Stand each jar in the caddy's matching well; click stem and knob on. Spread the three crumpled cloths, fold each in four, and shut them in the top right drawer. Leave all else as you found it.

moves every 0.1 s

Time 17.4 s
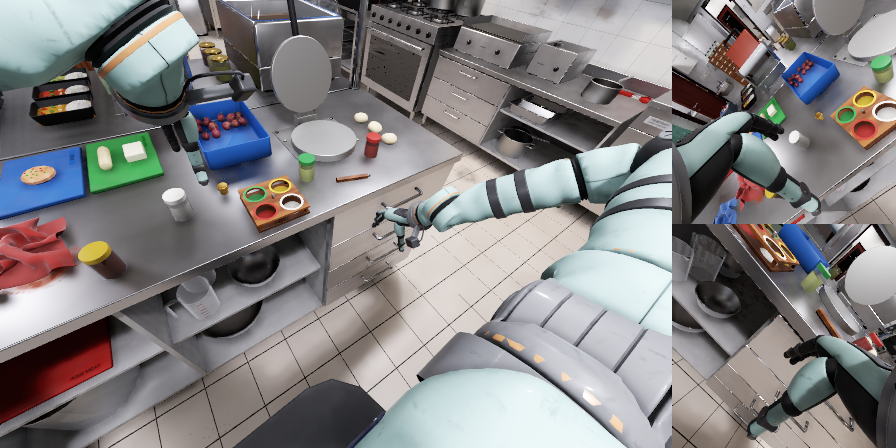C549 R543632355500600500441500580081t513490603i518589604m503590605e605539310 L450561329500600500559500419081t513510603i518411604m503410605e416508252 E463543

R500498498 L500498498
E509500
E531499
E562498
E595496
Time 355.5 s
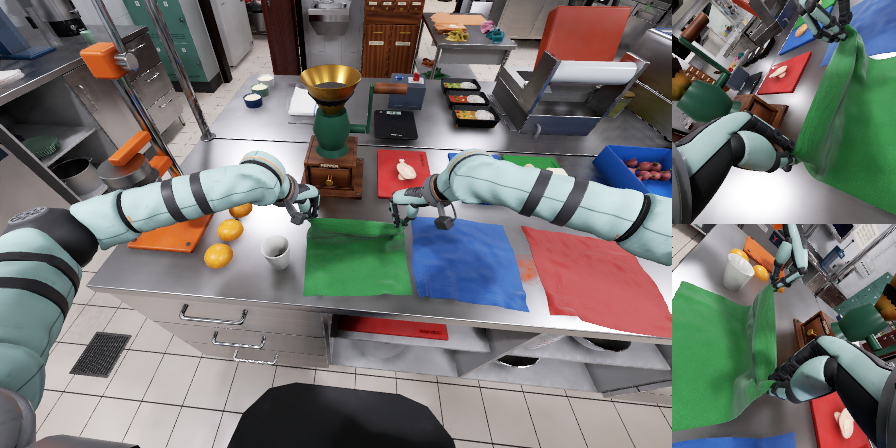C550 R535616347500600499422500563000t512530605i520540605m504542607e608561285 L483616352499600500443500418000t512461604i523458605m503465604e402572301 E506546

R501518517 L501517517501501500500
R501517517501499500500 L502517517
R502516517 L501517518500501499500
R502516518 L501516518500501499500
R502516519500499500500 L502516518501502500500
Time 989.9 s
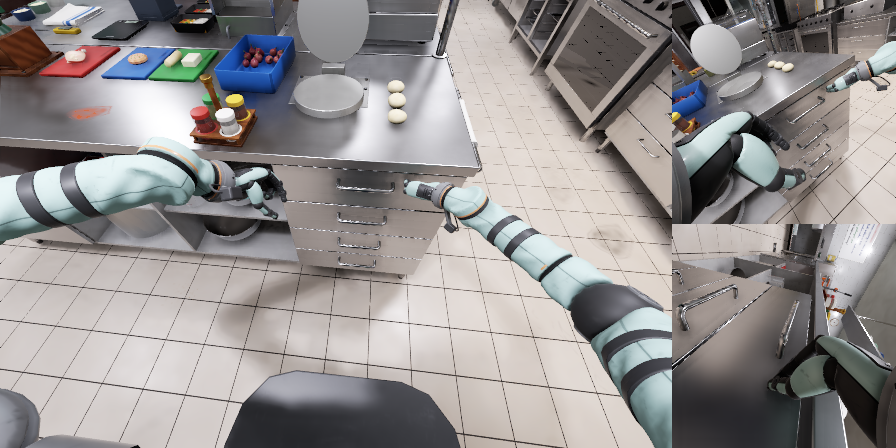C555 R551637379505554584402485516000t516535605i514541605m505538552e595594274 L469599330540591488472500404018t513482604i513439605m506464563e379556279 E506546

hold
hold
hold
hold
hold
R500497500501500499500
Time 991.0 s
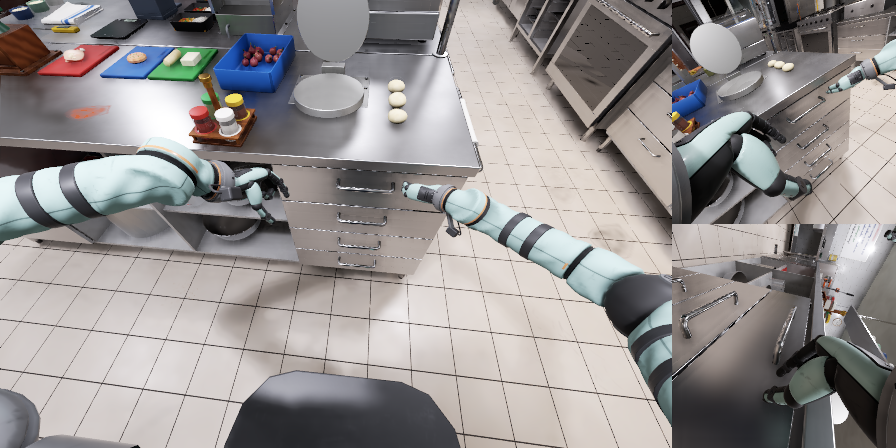C555 R550635372506556582402486517024t513515606i513565608m506536560e603584274 L469599329540591488472499404041t513497605i513423606m506464563e378556278 E506546

R498488470493500501500
R499487469491502502500
R499486470490503503500
R498484473489504503500
R498482475489505504500
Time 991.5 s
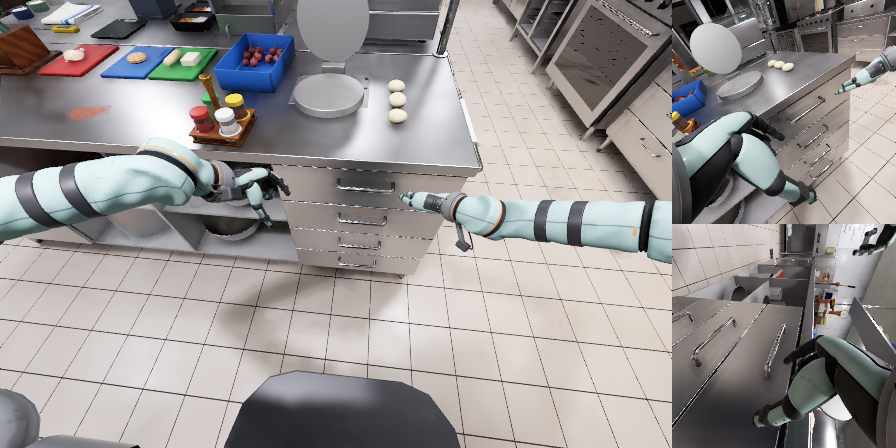C555 R549629357507569572404485523048t513498604i513581605m505537562e610556279 L469599329540591488472499404048t513502604i513420606m506464563e378556278 E506546

R498482476489506505500
R497483477490506505500
R498483478490506504500
R498482478490506504500
R498483478489506505500e498472498
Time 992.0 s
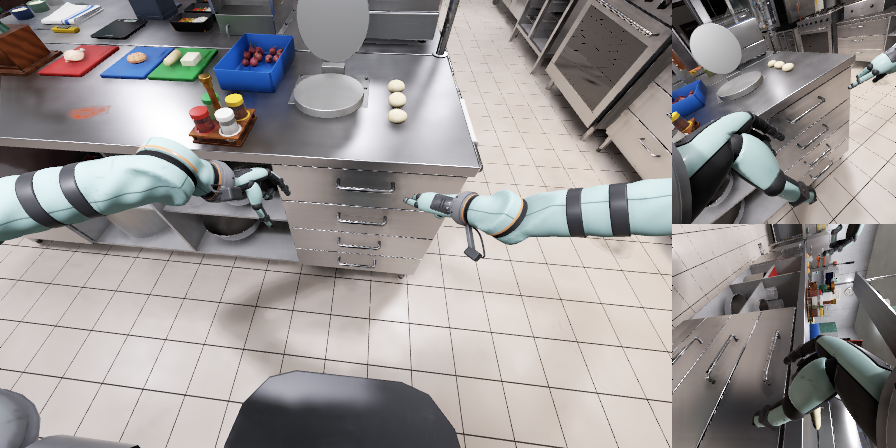C555 R549621345508581559409483537048t513498604i513581605m505537562e611540278 L469599329540591488472499404048t513502604i513420606m506464563e378556278 E506546

R498483478489506505500
R498483478490506505500
R498484478490507505500
R498483479490506505500
R499483479490506505500
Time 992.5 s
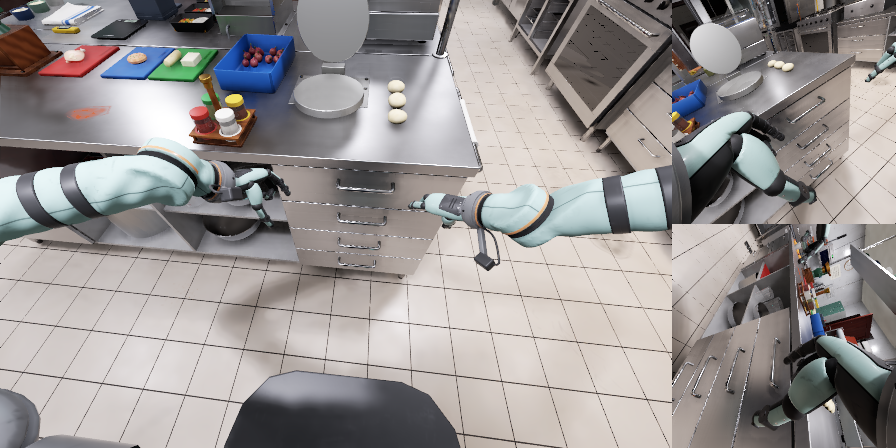C555 R548613332505592540416482552048t513498604i513581605m505537562e612527274 L469599329540591488472499404048t513502604i513420606m506464563e379556278 E506546

R499485480491506504500
R499487483492505503500
R499491488494503502500
R499494493496502502500
R500496496
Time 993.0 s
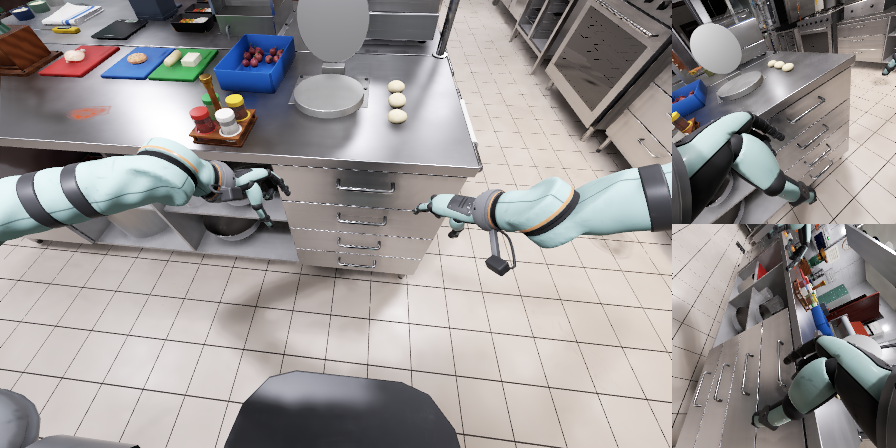C555 R547607324502596527422485561048t513498604i513581605m505537562e612519271 L469599329540591488472499404048t513502604i513420606m506464563e379556278 E506546

hold
hold
hold
hold
hold
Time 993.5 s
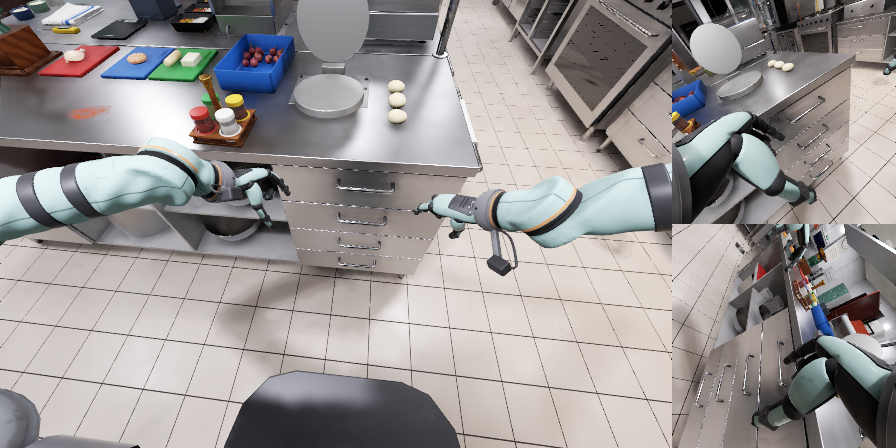C555 R547607324502596527422485561048t513498604i513581605m505537562e612519270 L469599329540591488472499404048t513502604i513420606m506464563e379556278 E506546

R500499499
hold
hold
hold
hold
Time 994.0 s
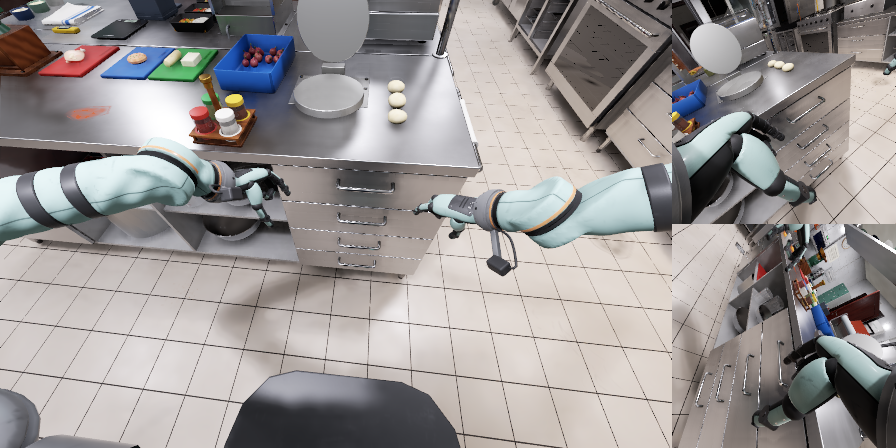C555 R547607324502596527422485561048t513498604i513581605m505537562e612519270 L469599329540591488472499404048t513502604i513420606m506464563e379556278 E506546

done
